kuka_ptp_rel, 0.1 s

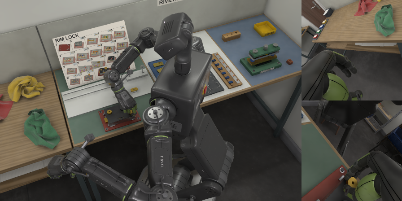R joints 70 25 -96 101 107 -76 -86, 294 -34 873, 0 -2 -100, -91 41 0, 12, tips 16 33 123, 24 55 125, 7 66 126, -10 40 61, -21 40 55. L joints 87 119 -74 123 95 -64 6, 299 484 1101, 0 -1 -100, -100 0 0, 36, tips 15 -21 125, 24 -72 126, 6 -72 126, -10 -40 66, -22 -39 60. Torso joints 469. Base. Camera -233 861 2169, 27 -59 -76, -92 -39 -2

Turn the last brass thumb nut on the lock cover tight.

R: PTP_REL {A1 -0.78, A2 3.72, A3 0.08, A4 4.42, A5 -4.93, A6 6.75, A7 12.15}
R: GRIP(0.0)
R: SET_ring({ring_x 0.0, ring_y 0.0, ring_z -1.0})
R: SET_little({little_x -0.4, little_y -0.2, little_z -1.6})
L: GRIP(36.5)
